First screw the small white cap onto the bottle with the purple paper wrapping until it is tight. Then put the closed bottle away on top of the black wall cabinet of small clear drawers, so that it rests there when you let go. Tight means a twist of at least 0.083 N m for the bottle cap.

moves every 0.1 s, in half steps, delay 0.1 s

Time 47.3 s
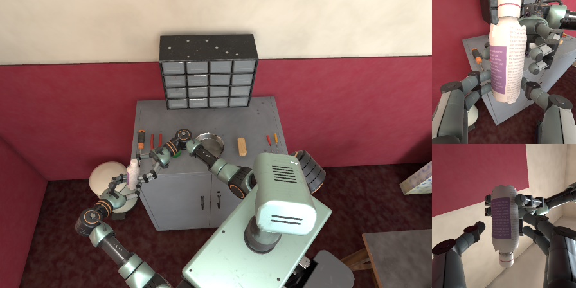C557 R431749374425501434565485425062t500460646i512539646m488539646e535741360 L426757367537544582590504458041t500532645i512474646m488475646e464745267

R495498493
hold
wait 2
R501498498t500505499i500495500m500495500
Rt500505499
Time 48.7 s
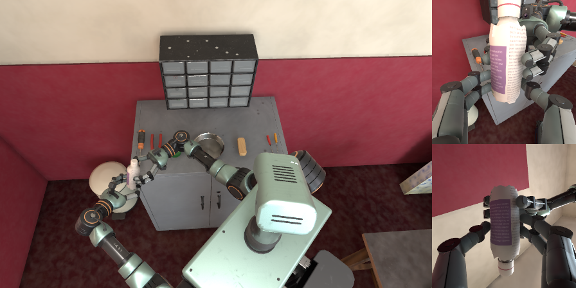C557 R429749372425501434565484425045t500470645i512533646m488531647e534741359 L426757367537544582590504458041t500532645i512474646m488475646e464745267

Rt500523492i500480495m500479494
Rt500531487i500474493m500474492
hold
Rt500530487i500475493m500475492
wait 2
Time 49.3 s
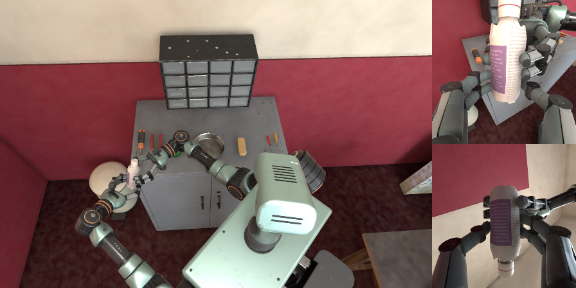C557 R429749372425501434565484425040t500472645i512530646m488528646e534741359 L426757367537544582590504457041t500532645i512474646m488475646e464745267

Lt500483496i500513497m500513496
Lt500500501i500501500m500501500
Lt500501500i500499500m500499500
Lt500502500i500498500m500498500
Lt500503500i500497500m500497500
Lt500507500i500490500m500489500
Li500490500m500489500
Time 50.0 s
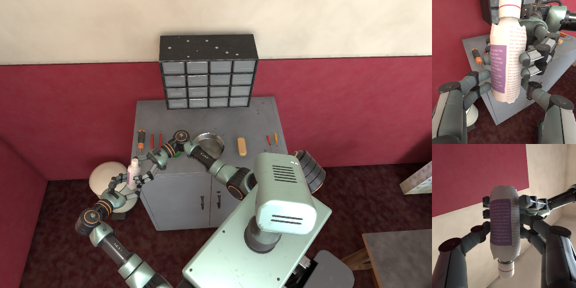C557 R429749372425501434565484425040t500473644i512530646m488528646e534741359 L426757367537544582590504457047t500536645i512471646m488472646e464745267

Lt500502500
hold
hold
hold
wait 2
